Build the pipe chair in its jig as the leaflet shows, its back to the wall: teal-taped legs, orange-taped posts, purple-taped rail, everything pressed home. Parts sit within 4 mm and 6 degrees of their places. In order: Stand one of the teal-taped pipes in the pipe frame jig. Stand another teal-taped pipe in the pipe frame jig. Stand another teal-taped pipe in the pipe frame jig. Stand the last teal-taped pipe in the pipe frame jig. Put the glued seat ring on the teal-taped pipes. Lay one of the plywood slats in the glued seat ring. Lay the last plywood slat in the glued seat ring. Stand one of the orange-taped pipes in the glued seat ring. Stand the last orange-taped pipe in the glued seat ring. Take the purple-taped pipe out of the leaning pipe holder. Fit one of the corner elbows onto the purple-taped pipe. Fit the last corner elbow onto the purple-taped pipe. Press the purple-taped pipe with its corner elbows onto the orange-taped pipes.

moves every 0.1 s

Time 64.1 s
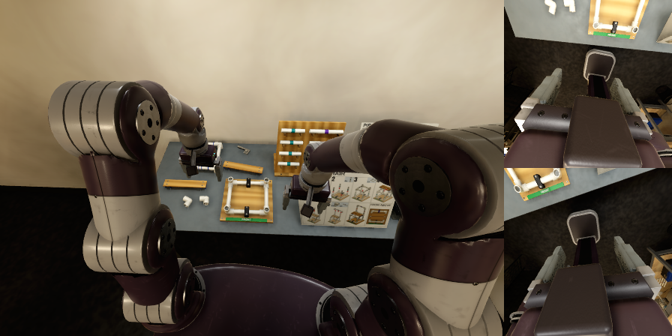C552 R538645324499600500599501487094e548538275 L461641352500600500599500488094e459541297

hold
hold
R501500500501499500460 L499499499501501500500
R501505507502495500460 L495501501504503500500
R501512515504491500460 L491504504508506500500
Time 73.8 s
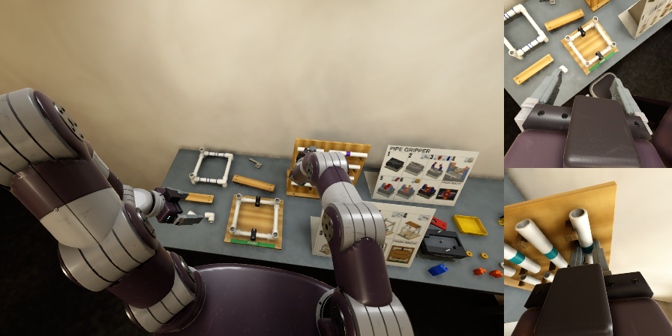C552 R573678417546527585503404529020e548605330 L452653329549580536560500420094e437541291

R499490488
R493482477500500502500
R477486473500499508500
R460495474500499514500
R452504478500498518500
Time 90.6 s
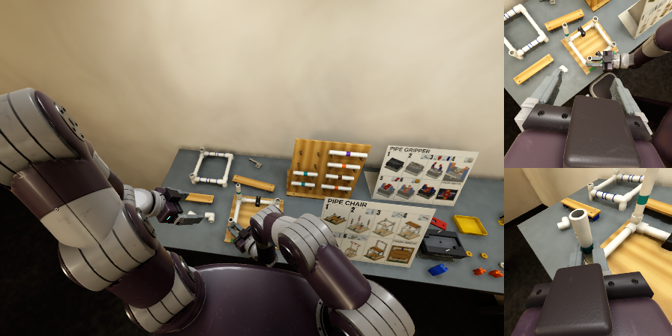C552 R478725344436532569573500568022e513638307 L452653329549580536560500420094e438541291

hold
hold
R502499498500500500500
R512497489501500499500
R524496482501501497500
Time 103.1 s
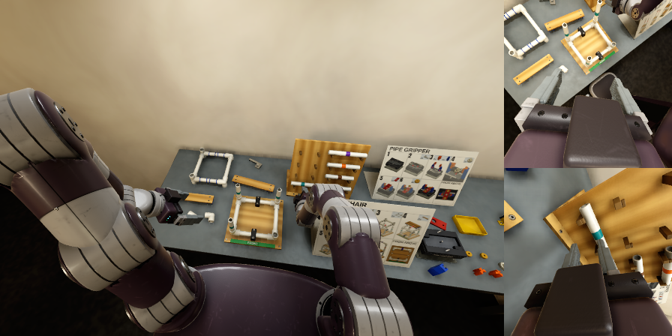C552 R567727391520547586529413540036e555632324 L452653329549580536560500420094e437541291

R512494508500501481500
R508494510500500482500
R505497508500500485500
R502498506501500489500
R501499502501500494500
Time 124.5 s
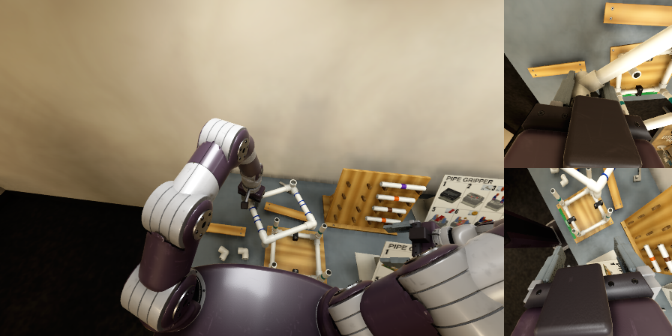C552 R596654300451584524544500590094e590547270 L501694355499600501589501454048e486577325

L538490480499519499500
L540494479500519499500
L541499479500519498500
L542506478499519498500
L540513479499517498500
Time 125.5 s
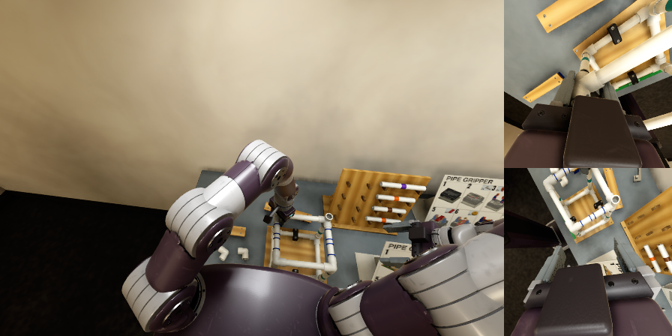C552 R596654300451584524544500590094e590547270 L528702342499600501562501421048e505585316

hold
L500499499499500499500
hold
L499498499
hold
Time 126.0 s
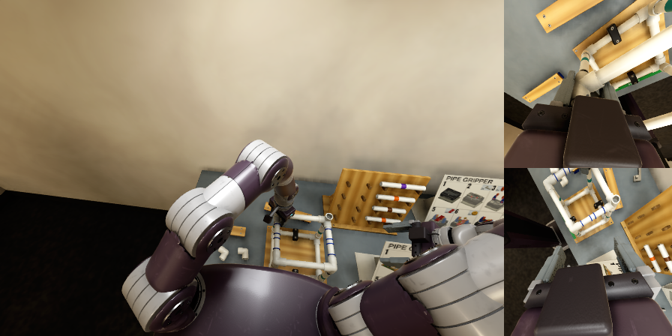C552 R596654300451584525544500590094e590547270 L528702342499600501562501421048e505585317

hold
hold
hold
L500502499499502498500
L501505499498504497500
L500504499
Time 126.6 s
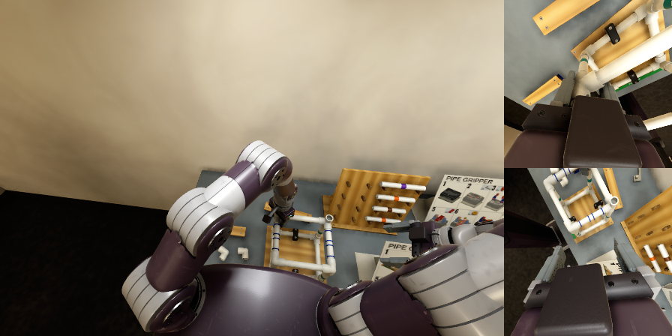C552 R596654300451584525544500590094e590547270 L528704342501600500559499420048e505586317

L499503499
L499503499
L499504499
L500505499
L499505498
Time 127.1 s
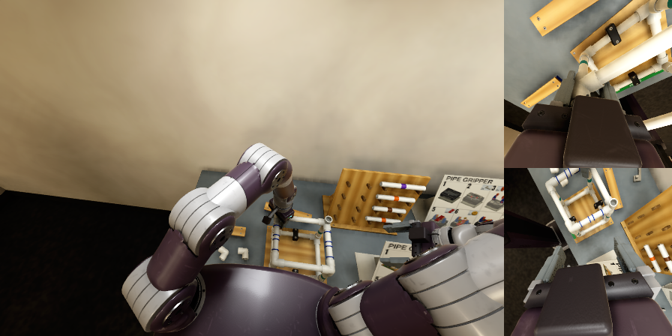C552 R596654300451584525544500590094e590547270 L529707343501600499559499419048e505588318

L499503498
hold
L499498499
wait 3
L499498498
hold
hold
L499503498
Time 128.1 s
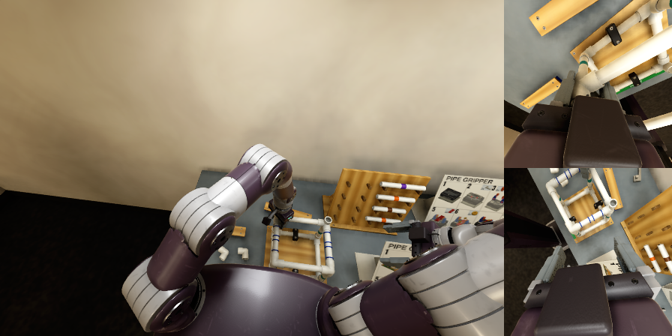C552 R596654300451584525544500590094e590547270 L528708342501600500559499420048e506589318

L499507498
L499508498
L499506498
L499504498
hold
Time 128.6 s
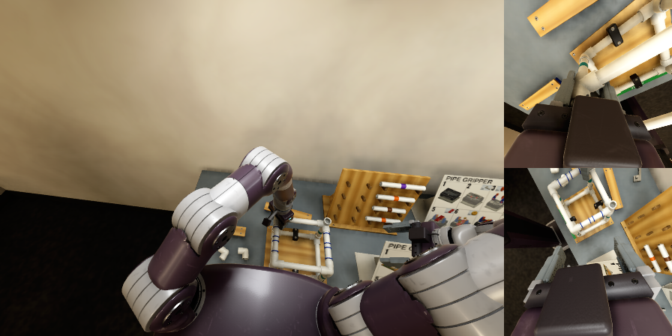C552 R596654300451584525544500590094e590547271 L529710343501600500559500419048e506592319

hold
L499501497
L499500497500500500517
L499499498
L499498498499500499500
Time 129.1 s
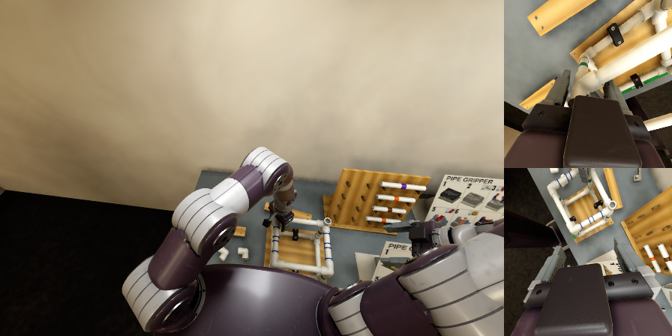C552 R596654300451584524544500590094e590547270 L529710342500600501559500420065e507591318

hold
L499497499
L499485500
L498470500
L494459499500502500500
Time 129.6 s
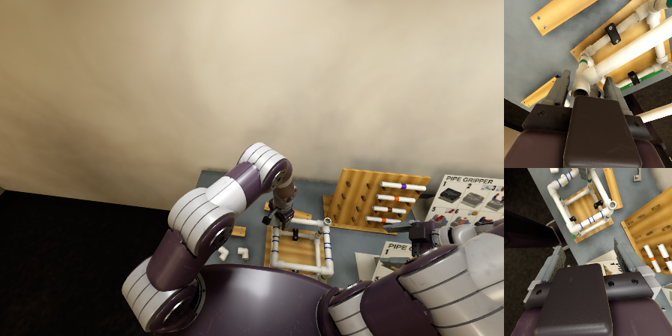C552 R596654300451584524544500590094e590547270 L528704342501600500559499419065e505586317

L487458498500504500500
L469475500500509500500
L453497503500513500500
L447512509500515501500
L449518515500515501503
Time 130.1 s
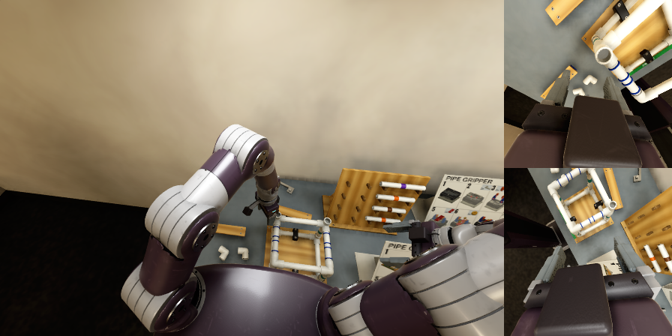C552 R596654300451584525544500590094e590547271 L512696344502600500544499410065e494576319

L452521520500515501500
L454523523500514501495
L455524524500513501500
L456525525501513500500
L456525525501513500500
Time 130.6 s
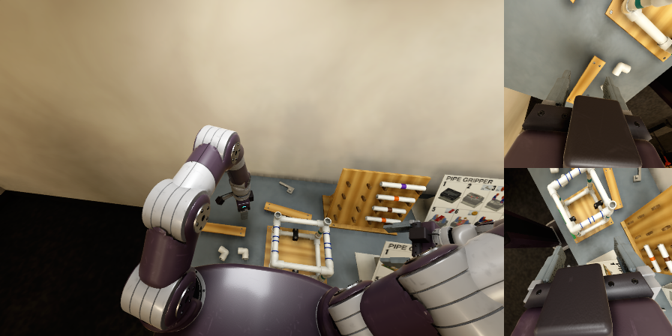C552 R596654300451584525544500590094e590547270 L488708356501600499520499402063e479587331

L456525525501513501500
L456525526501513501500
L456525526501512500500
L457526525501512500500
L458525524502511501500
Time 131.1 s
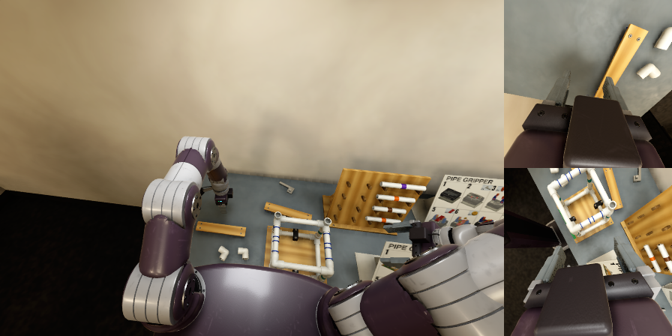C552 R597654300451584525544500590094e590547270 L466722369501600498497498400063e463602339

L466520519502509501500
L475514513501506501500
L487507507501503501500
L495502502
hold
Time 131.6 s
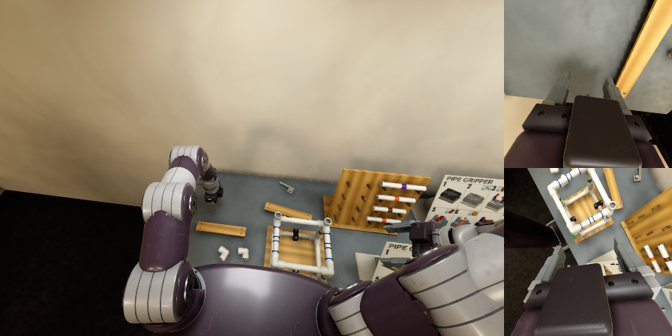C552 R597654300451584525544500590094e591547270 L455728376500600499487499401063e456611341

hold
B499500500
B492497500
B478491500
B463485500
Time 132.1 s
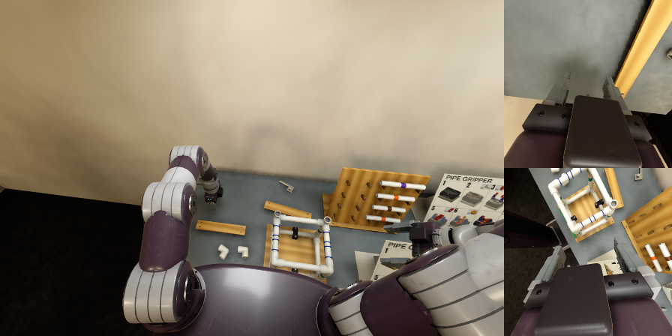C552 R597654298451584524544500590094e592547266 L455729374500600499488499401063e457610338

B454482500
B451481500
B455482500
B465486500
B480492500
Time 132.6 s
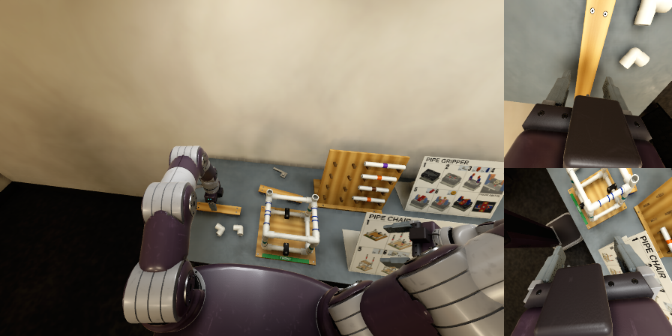C551 R596653301451583525544499590094e590547273 L455727377500600500488500401063e455611344

hold
hold
hold
hold
hold
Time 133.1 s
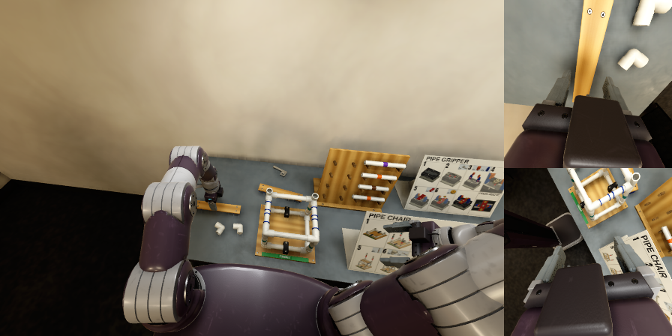C552 R597654299451584524544500590094e591547269 L455729375500600499488499401063e456611340

hold
hold
hold
L499500503
L499498505
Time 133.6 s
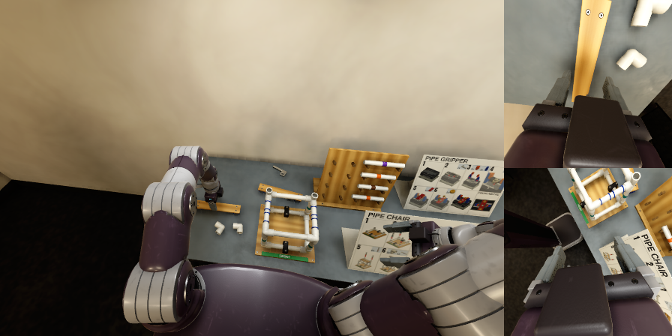C552 R597654300451584524544500590094e591547270 L455728376500600500488500401063e456611341

hold
L500498500501500500500
hold
hold
L499500500
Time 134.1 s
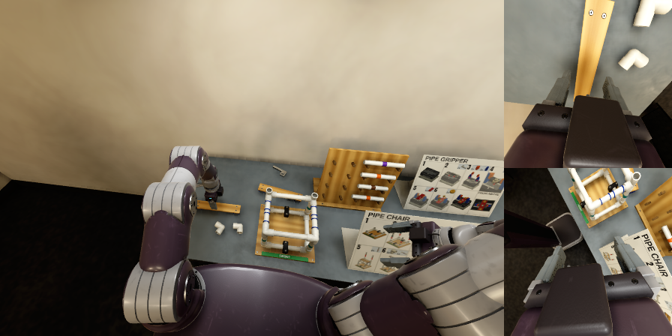C552 R597654300451584525544500590094e591547270 L455728377500600500488500401063e456611341

hold
hold
hold
L500510500
L500521500
L500527500
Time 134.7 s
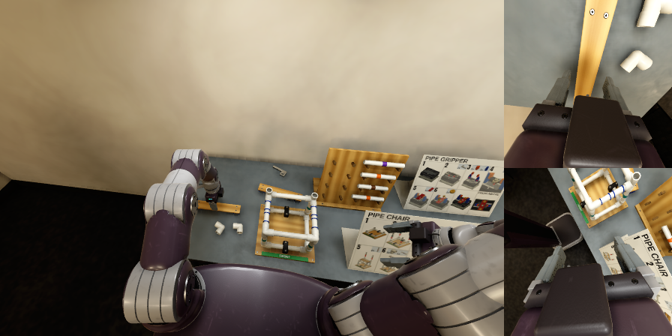C552 R597654300451584525544500590094e591547270 L455732378500600500488500401063e456616342

R499499499 L500526500
L500522500
L500518499
L500510499
hold
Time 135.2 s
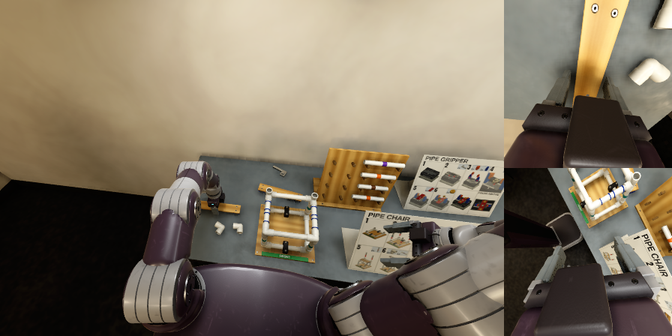C552 R597654300451584525544500590094e591547270 L455743378500600500488500401063e456627341

L499499499
hold
hold
L500499500500500500460
L500499499500500500460
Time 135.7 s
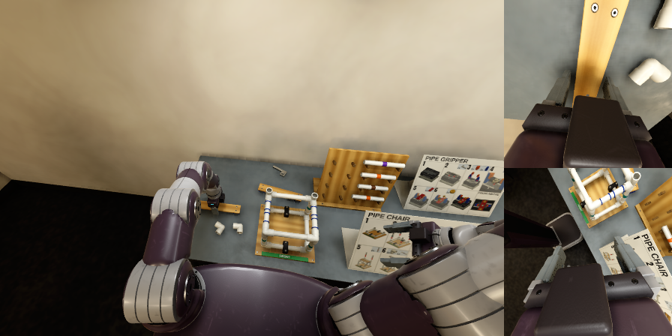C552 R597654300451584525544500590094e591547270 L455743378500600500488500401054e456627341

L499499499500500500460
L499499499500500500490
L499499500500500500490
L500499499500500500490
hold
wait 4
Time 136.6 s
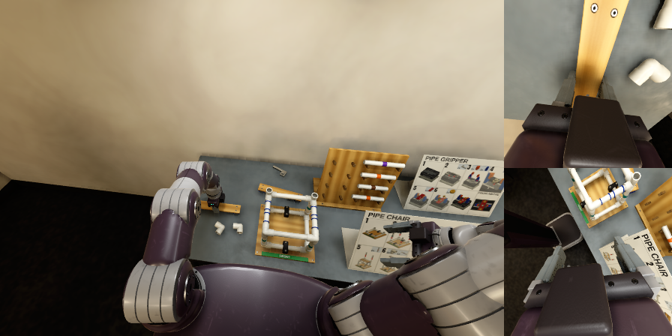C552 R597654300451584525544500590094e591547270 L455743378500600500488500401044e456627341

L500484500
L501468501
L507455505500499500500
L514450508499497500500
L519448511499496500500
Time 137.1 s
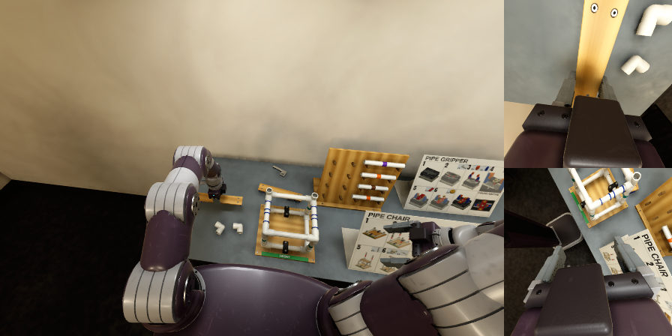C552 R597654300451584525544500590094e591547270 L459724380500600500491500400044e458611341

L522448511499496500500
L526450510499496499500
L529452508499496499500
L533454506499496500500
L537457503500496500500
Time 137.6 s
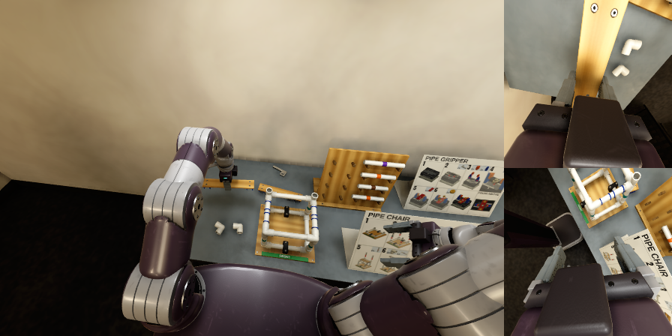C552 R597654300451584524544500590094e591547270 L475699385500600500498500400044e467593339

L542463498500497500500
L546468493499497499500
L549474487
L550480483
L550486479500501500500
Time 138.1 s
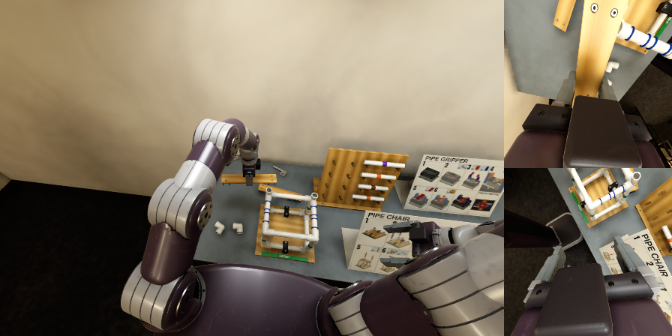C552 R596654300451584524544500590094e590547270 L500685380500600500501500400044e480582332

L550491475500502500500
L549495472500503500500
L548498471499504499500
L547501469499505499500
L546503469500505499500
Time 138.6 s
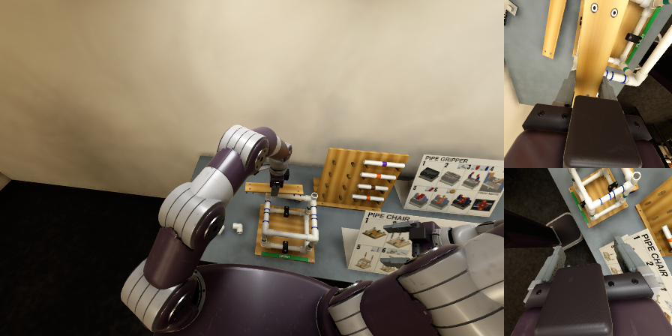C552 R596654300451584524544500590094e590547270 L526684366499600500495500400044e495581324

L545505468500506499500
L542508469500506500500
L529515478500504500500
L514520489500502499500
L504515496
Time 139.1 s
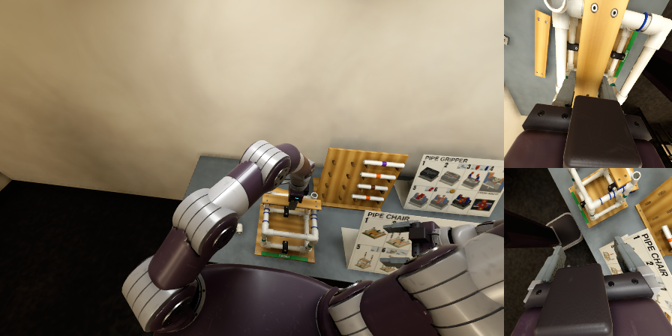C552 R596654300451584525544500590094e590547270 L541692355499600500488500401044e506587318

hold
hold
hold
hold
hold
